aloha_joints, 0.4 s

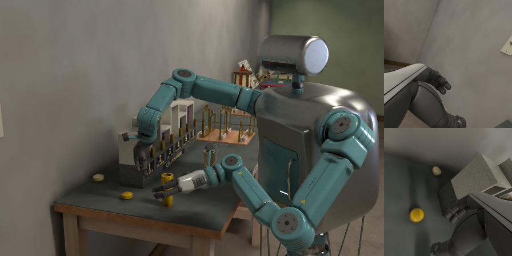R joints 119 32 -119 91 89 -96 143, 539 -271 106, -4 12 -99, -1 -99 -12, 55, tips 15 12 124, 21 82 126, 4 82 126. L joints 52 14 -72 116 -22 -85 142, 533 -46 127, 62 -68 -38, -74 -67 0, 61, tips 15 -9 125, 21 -85 125, 4 -85 125. Torso joints 238. Base. Camera 883 1066 612, -36 -90 -25, -93 37 1
[0.904, 0.244, -1.249, 2.029, -0.392, -1.480, 2.483, 0.63, 0.015, -0.009, 0.125, 0.021, -0.085, 0.125, 0.004, -0.085, 0.125, 2.072, 0.567, -2.083, 1.581, 1.557, -1.683, 2.491, 0.57, 0.015, 0.012, 0.124, 0.021, 0.082, 0.126, 0.004, 0.082, 0.126, 0.238, 0.000, 0.000, 0.000]

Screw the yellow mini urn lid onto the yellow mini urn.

[0.922, 0.285, -1.324, 2.048, -0.277, -1.208, 2.437, 0.64, 0.015, -0.009, 0.125, 0.021, -0.085, 0.125, 0.004, -0.085, 0.125, 1.940, 0.414, -2.113, 1.226, 1.611, -1.738, 2.608, 0.57, 0.015, 0.012, 0.125, 0.021, 0.082, 0.126, 0.004, 0.082, 0.126, 0.237, 0.000, 0.000, 0.000]
